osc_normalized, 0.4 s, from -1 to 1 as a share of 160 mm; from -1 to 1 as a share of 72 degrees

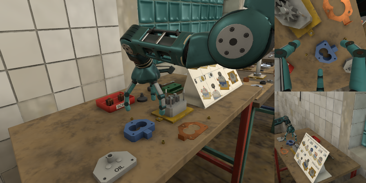R 548 22 92, 1 -1 -100, -55 84 -1, 125, tips 0 -71 153, 61 35 152, -61 35 153. Base. Camera 100 351 346, 79 -51 -34, -56 -82 -8

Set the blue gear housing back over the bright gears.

[-0.027, 0.195, -0.103, -0.001, 0.001, 0.032, -0.70, 0.000, 0.000, 0.000, 0.000, 0.000, 0.000, 0.000, 0.000, 0.000, 0.000, 0.000, 0.000]
